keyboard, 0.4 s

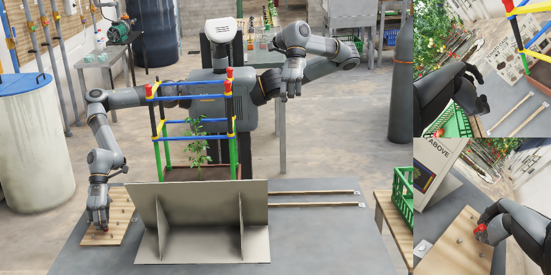R -417 866 1297, 0 100 -5, -6 -5 -100, 15, tips 17 31 123, 25 63 125, 6 63 125, -13 40 64. L 228 510 1404, 1 100 0, 27 0 96, 14, tips 17 -25 107, 26 -68 109, 6 -43 75, -13 -40 67. Base. Camera 910, -3 40 91, 100 8 0

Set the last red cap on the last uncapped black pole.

R> r9 x15 index 0 -2 -1 ring 0 0 -4
